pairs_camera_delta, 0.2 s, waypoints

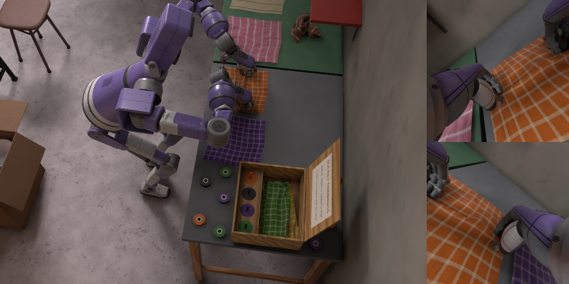R 135 -178 2153, 1 49 87, 99 12 -7, 18, tips 15 30 123, 21 62 124, 4 66 124, -13 64 122. L 156 -330 2239, 1 49 87, -99 -11 7, 9, tips 16 -37 122, 21 -61 124, 4 -63 124, -12 -62 122. Base. Camera 2583, -1 -49 -87

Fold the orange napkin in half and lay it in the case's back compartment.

R: position x=+6 y=+5 z=+4 rotation rx=-0.2 ry=+0.4 rz=-0.4 grip=-16 thumb thumb_x=+0 thumb_y=+6 thumb_z=-1 index index_x=+0 index_y=-1 index_z=+0 middle middle_x=+0 middle_y=-1 middle_z=+0 ring ring_x=+0 ring_y=-1 ring_z=+0 | L: position x=+4 y=+3 z=+5 rotation rx=-0.2 ry=+0.0 rz=+0.1 grip=-5 thumb thumb_x=+0 thumb_y=-3 thumb_z=+0 index index_x=+0 index_y=+2 index_z=+1 middle middle_x=+0 middle_y=+2 middle_z=+1 ring ring_x=+0 ring_y=+3 ring_z=+0 | base forward=+0 left=+1 turn_left=+0.0
